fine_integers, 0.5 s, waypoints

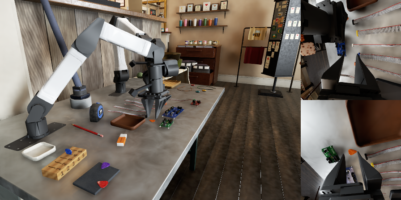R 398 -54 26, 8 -1 -100, -97 22 -8, 37. L 345 88 103, 41 -33 -85, -77 38 -52, 33. Camera 640 -731 325, -33 89 -31, 94 35 0
39757,-5446,2650,-19315,24048,-914,3700,34469,8759,10320,-14628,24467,-7556,3276

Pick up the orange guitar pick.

40119,-5396,2211,-19832,24138,165,3700,34446,8777,10291,-14641,24471,-7549,3276
